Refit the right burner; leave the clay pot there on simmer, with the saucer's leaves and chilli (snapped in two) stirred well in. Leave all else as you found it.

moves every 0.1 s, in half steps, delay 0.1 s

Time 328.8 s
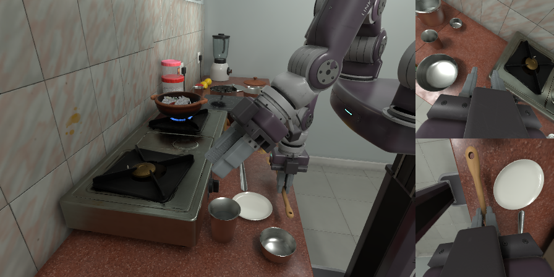C527 R558618398500600500400500510011e578495415 L504561342432571482474500597034e575459361

hold
hold
hold
hold
hold
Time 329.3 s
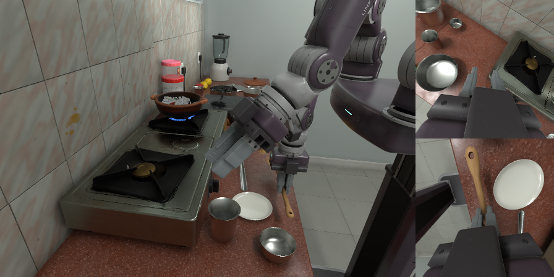C527 R558618398500600500400500510011e578495415 L504561342432571482474500597034e575459361

hold
hold
hold
hold
hold
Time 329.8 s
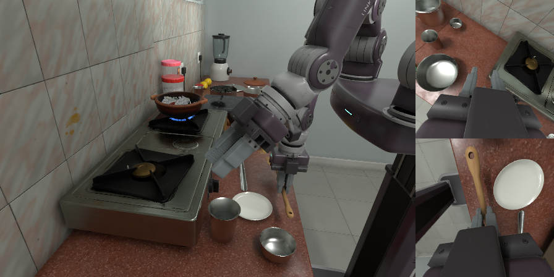C527 R558618398500600500400500510011e578495415 L504561342432571482474500597034e575459361

hold
hold
hold
hold
hold
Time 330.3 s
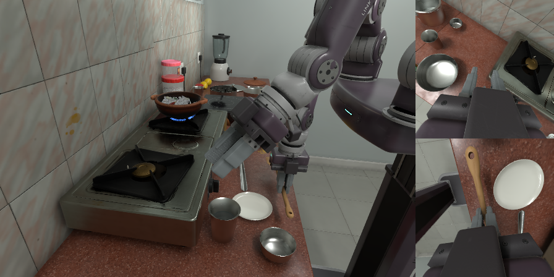C527 R558618398500600500400500510011e578495415 L504561342432571482474500597034e575459361

hold
hold
hold
hold
hold
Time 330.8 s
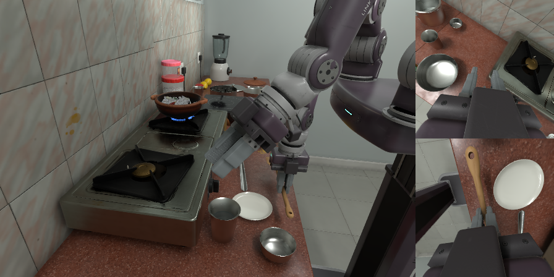C527 R558618398500600500400500510011e578495415 L504561342432571482474500597034e575459361

hold
hold
hold
hold
hold
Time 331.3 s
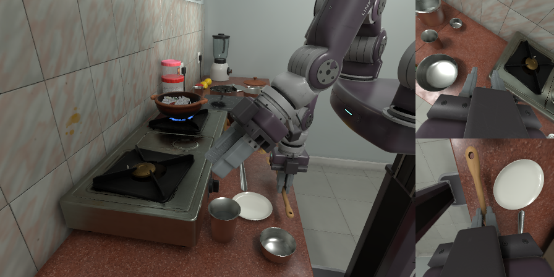C527 R558618398500600500400500510011e578495415 L504561342432571482474500597034e575459361

hold
hold
hold
hold
hold
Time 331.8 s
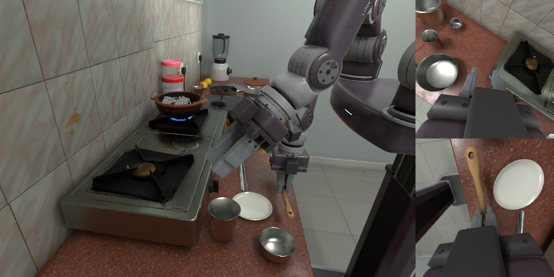C527 R558618398500600500400500510011e578495415 L504561342432571482474500597034e575459361

hold
hold
hold
hold
hold
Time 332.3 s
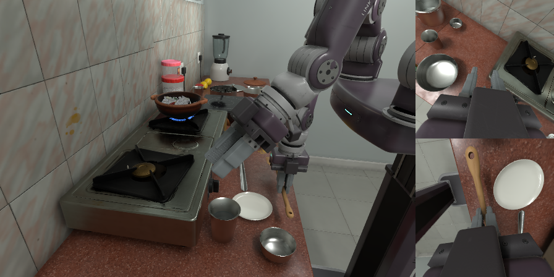C527 R558618398500600500400500510011e578495415 L504561342432571482474500597034e575459361

hold
hold
hold
hold
hold
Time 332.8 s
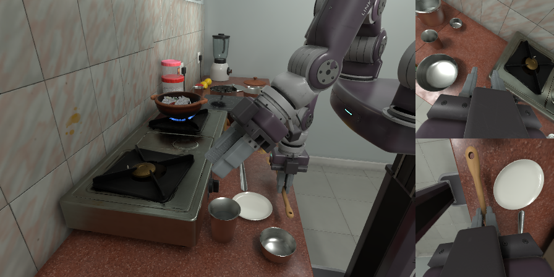C527 R558618398500600500400500510011e578495415 L504561342432571482474500597034e575459361

hold
hold
hold
hold
hold
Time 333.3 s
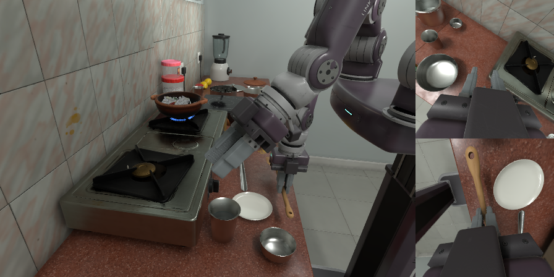C527 R558618398500600500400500510011e578495415 L504561342432571482474500597034e575459361

hold
hold
hold
hold
hold
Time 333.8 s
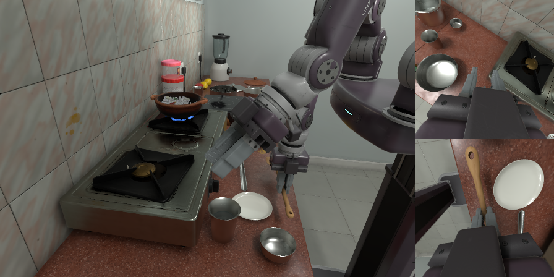C527 R558618398500600500400500510011e578495415 L504561342432571482474500597034e575459361

hold
hold
hold
hold
hold
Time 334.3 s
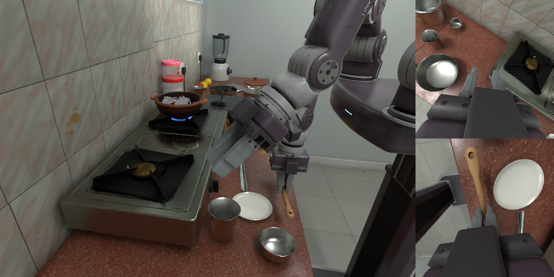C527 R558618398500600500400500510011e578495415 L504561342432571482474500597034e575459361

hold
hold
hold
hold
hold
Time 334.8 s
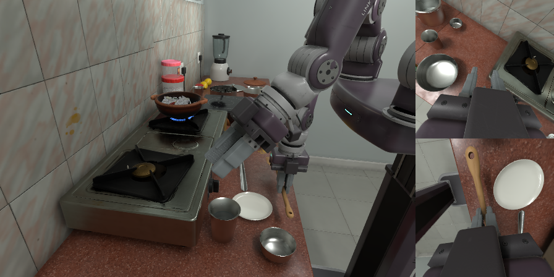C527 R558618398500600500400500510011e578495415 L504561342432571482474500597034e575459361

hold
hold
hold
hold
hold
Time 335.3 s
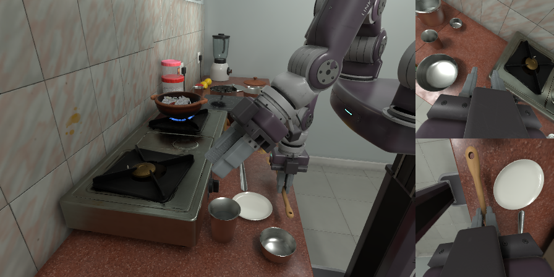C527 R558618398500600500400500510011e578495415 L504561342432571482474500597034e575459361

hold
hold
hold
hold
hold
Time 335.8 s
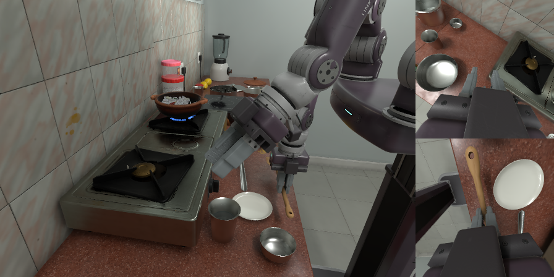C527 R558618398500600500400500510011e578495415 L504561342432571482474500597034e575459361

hold
hold
hold
hold
hold
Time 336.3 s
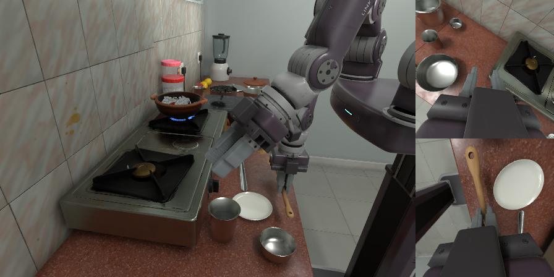C527 R558618398500600500400500510011e578495415 L504561342432571482474500597034e575459361

hold
hold
hold
hold
hold
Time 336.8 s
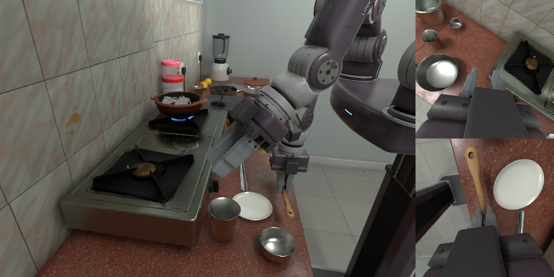C527 R558618398500600500400500510011e578495415 L504561342432571482474500597034e575459361

hold
hold
hold
hold
hold
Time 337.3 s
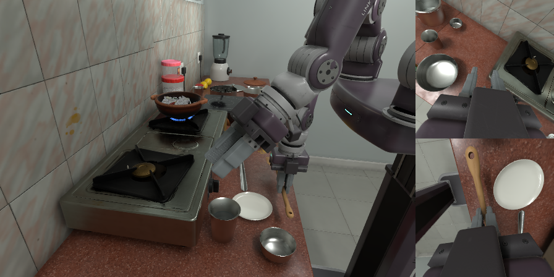C527 R558618398500600500400500510011e578495415 L504561342432571482474500597034e575459361

hold
hold
hold
hold
hold
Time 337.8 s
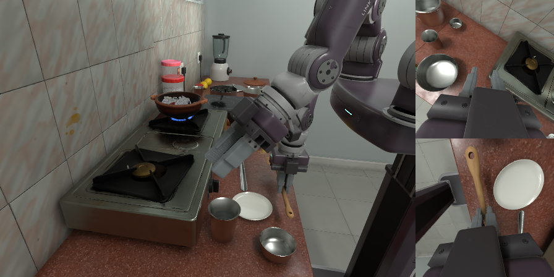C527 R558618398500600500400500510011e578495415 L504561342432571482474500597034e575459361

hold
hold
hold
hold
hold
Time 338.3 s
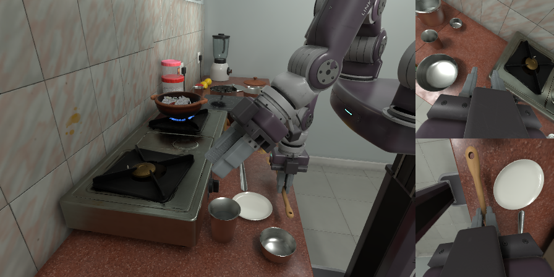C527 R558618398500600500400500510011e578495415 L504561342432571482474500597034e575459361

hold
R495466503498502502500
R487432508497504504500
R477412517495512507500
R470408526490518511500
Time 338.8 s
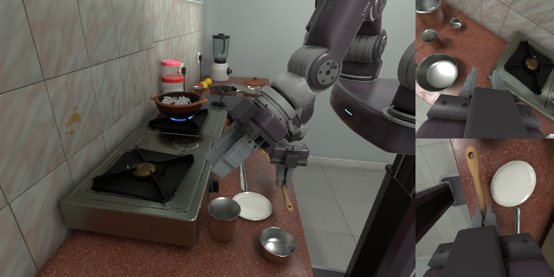C527 R557611399498600499401498511011e579489418 L504562342432571482474500597034e575459361

R461410535486526516500
R451416544481532524500
R445420549478536527500
R444420553478536529500
R444418555478536529500
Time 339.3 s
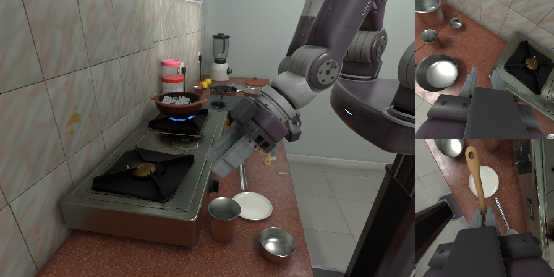C527 R545588408479597486408485536011e584470433 L504561342432571482474500597034e575459361

R444420557478536529500
R446424555480534529500
R448428553482530528500
R460442541485522522500 L501498506500502500503
R476462525490514515500 L500498516500504502500
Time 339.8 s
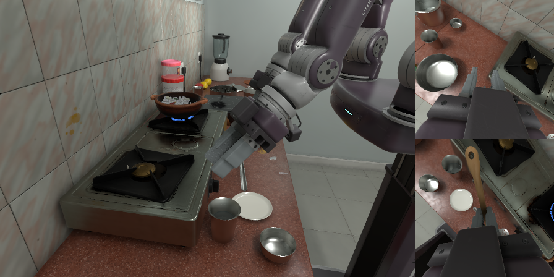C527 R530568421450584478429474566011e594460448 L504561342432571482474500597034e575459361

R483474520492510511500 L499498522500506502500
R485476518495510509500 L499498524500506502500
R488476516495510507500 L499498524500506502500
R488478516495508507500 L499498524500508502500
R488478516495508509500 L499498524500508502500
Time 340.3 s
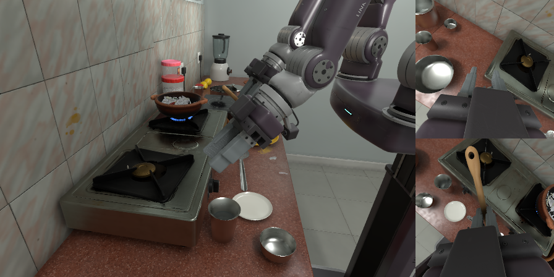C527 R525560426439576478440473575011e597458452 L503561347430570485479500598037e575459363

R488476516495508509500 L496498526502508502500
R473456531490516517500 L490498559501518506500
R455434546482524528500 L484500603501530508500
R443426561479528533500 L480500628501536510500
R438426568479528535500 L479500634503538510500
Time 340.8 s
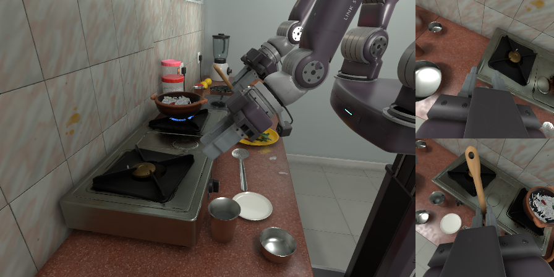C527 R518550433427565480454473584011e600456455 L500562361426567496494499600037e573460367

R435434572481528536500 L479500634505538511500
R433440573481528536500 L481500633505538511500
R433446573481524534500 L482500631505538511500
R435450574484518530500 L482498631505536511500
R435452574487510522500 L481498633507534511500
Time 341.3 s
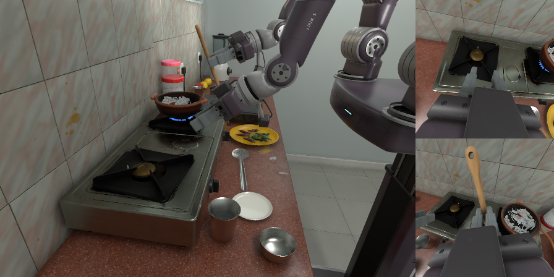C527 R500533451407536491483481597011e598458460 L494562396423560522527498596037e568465378

R437452574488502514500 L483498633507534511500
R437456572489494509500 L484498631507532511500
R436462570489488505500 L484498629507532511500
R433472571492484503500 L484498629505530509500
R433482573492482503500 L484498629507528509500
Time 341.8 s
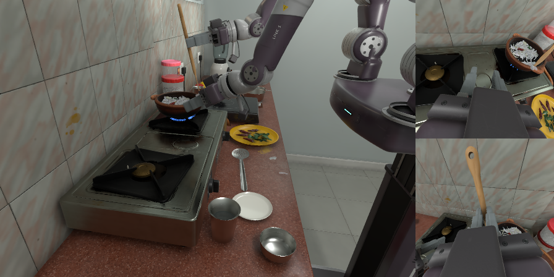C527 R482522470404523486483491598011e588461470 L488563431428551547554498584037e562473391

R433494573492480503500 L484498627507526511500
R433504573491480505500 L484498625507526511500
R443508563491482505500 L484496625507524509500
R457506548494486503500 L485496621507522509500
R476502529496492501500 L490496600507518509500
